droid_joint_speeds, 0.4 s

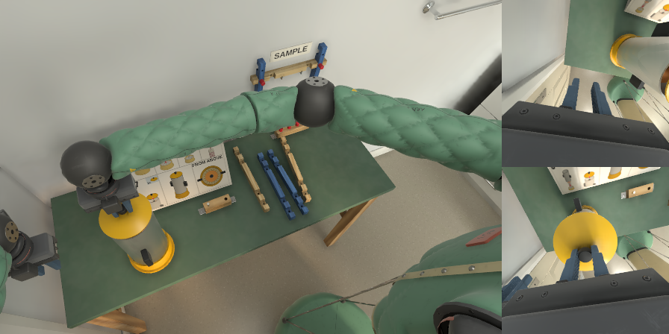R joints 75 -16 -82 68 -108 95 -85, 683 437 346, 0 0 -100, -23 -97 0, 23. L joints 55 80 -64 103 82 -83 8, 667 634 310, 0 0 -100, -23 -97 0, 24. Torso joints 903. Base. Camera 279 400 1051, 39 -36 -85, -60 -80 6

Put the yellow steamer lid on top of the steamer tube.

[-0.05, -0.01, -0.01, -0.03, -0.05, -0.02, -0.02, 1.00, 0.00, 0.00, 0.00, 0.00, 0.00, 0.01, 0.00, 0.78, 0.003, 0.000, 0.000, 0.000]
